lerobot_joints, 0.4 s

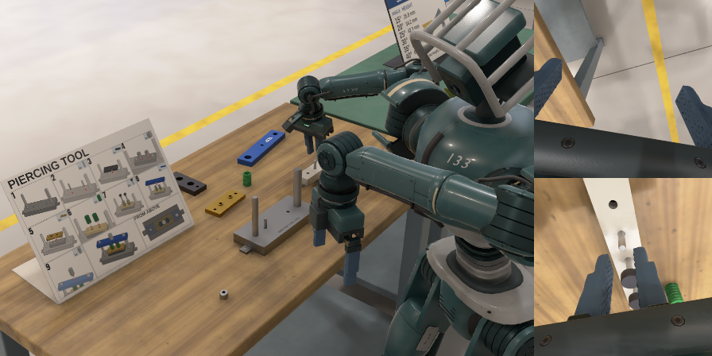R joints 98 133 -106 110 -107 90 -50, 92 -616 83, -17 -10 -98, 50 -87 0, 22. L joints 127 34 -107 107 -60 86 -113, 400 116 299, 0 0 -100, 0 100 0, 110. Torso joints 466. Base. Camera 874 1005 1052, -31 -80 -51, -93 36 0
{"right_j1.pos": 98.1, "right_j2.pos": 132.6, "right_j3.pos": -105.8, "right_j4.pos": 110.2, "right_j5.pos": -107.5, "right_j6.pos": 89.8, "right_j7.pos": -50.4, "right_grip.pos": 20, "left_j1.pos": 126.6, "left_j2.pos": 34.0, "left_j3.pos": -107.0, "left_j4.pos": 106.8, "left_j5.pos": -60.1, "left_j6.pos": 86.4, "left_j7.pos": -112.6, "left_grip.pos": 100, "t1.pos": 465.7, "forward.pos": 0.0, "left.pos": 0.0, "turn_left.pos": 0.0}

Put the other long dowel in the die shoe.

{"right_j1.pos": 98.9, "right_j2.pos": 132.1, "right_j3.pos": -111.2, "right_j4.pos": 108.6, "right_j5.pos": -109.4, "right_j6.pos": 85.3, "right_j7.pos": -50.0, "right_grip.pos": 20, "left_j1.pos": 126.6, "left_j2.pos": 34.0, "left_j3.pos": -107.0, "left_j4.pos": 106.8, "left_j5.pos": -60.1, "left_j6.pos": 86.4, "left_j7.pos": -112.6, "left_grip.pos": 100, "t1.pos": 465.6, "forward.pos": 0.0, "left.pos": 0.0, "turn_left.pos": 0.0}
